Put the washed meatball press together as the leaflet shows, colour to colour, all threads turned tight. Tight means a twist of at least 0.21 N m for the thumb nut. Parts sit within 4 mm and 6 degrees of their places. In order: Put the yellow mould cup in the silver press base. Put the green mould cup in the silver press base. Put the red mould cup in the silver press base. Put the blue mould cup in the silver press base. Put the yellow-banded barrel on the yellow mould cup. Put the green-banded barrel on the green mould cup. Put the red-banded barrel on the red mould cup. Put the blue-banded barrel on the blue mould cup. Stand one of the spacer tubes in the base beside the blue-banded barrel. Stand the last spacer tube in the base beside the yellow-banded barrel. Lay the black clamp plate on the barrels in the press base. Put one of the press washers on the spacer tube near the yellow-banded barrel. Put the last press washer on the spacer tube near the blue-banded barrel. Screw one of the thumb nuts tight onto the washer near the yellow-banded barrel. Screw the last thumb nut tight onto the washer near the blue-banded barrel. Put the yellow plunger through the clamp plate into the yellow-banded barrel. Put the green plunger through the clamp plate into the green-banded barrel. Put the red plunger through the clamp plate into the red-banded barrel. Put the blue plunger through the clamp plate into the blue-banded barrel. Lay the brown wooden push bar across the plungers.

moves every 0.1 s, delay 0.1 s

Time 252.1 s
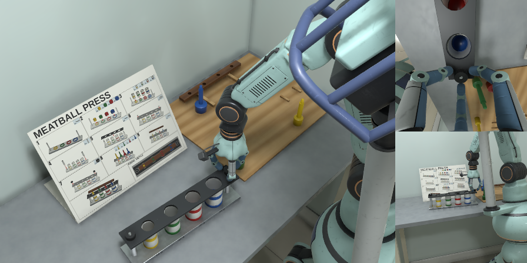C547 R523757450500600500482500598037t500473646i523513646m477513647e576628430

R500500500500443500500
R500500500500444500500
R500500500500444500500
R500500500500444500500
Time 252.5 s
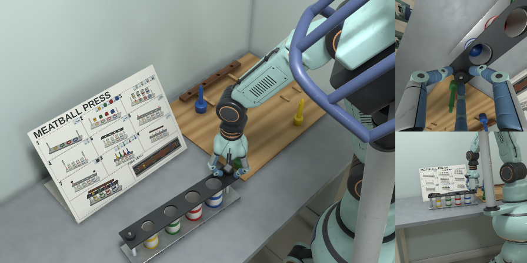C547 R523757450500600500410500543037t500473646i523513646m477513647e576628430

R500500500500444500500
R500500500500444500500
R500500500500444500500
R500500500500445500500
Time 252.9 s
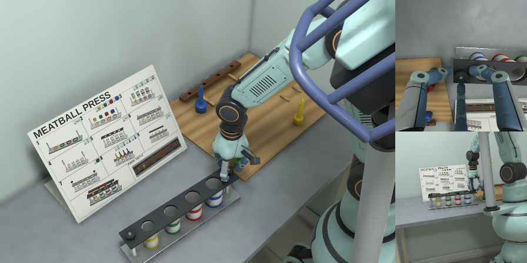C547 R523757450500600500405500470037t500473646i523513646m477513647e576628430

R500500500501445500500
R500500500501444500500
R500500500500444500500
R500500500500444500500
